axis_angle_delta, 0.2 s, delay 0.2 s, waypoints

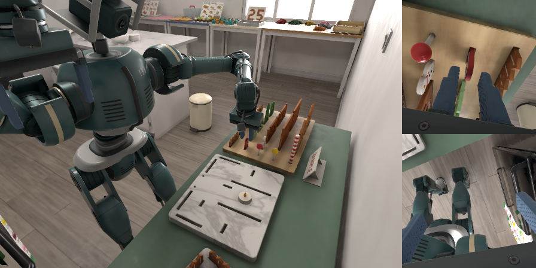R 270 -240 393, 0 0 -100, 0 -100 0, 110. L 369 313 77, -2 26 -97, -99 -13 -1, 24. Base. Camera 700 -355 573, -54 64 -55, 77 64 -1

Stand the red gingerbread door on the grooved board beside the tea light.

right position: 0.0 0.1 0.0
left position: -0.1 0.6 -2.6; rotation: 0.06 0.86 0.51 0.1
base: 0.0 0.0 0.0
